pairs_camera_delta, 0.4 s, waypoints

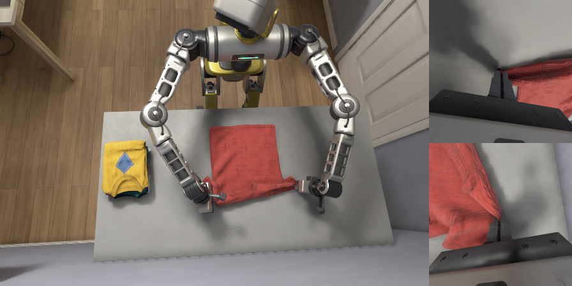R -1 260 1035, 35 47 81, 5 86 -52, 3. L 368 195 1072, -21 17 96, -97 -18 -18, 3. Base. Camera 1902, 4 -26 -96

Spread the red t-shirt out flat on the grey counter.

R: position x=+1 y=+2 z=+1 grip=+2 | L: position x=-2 y=+1 z=+2 rotation rx=+0.3 ry=-0.4 rz=+0.1 grip=-1 | base forward=+0 left=+0 turn_left=+0.0
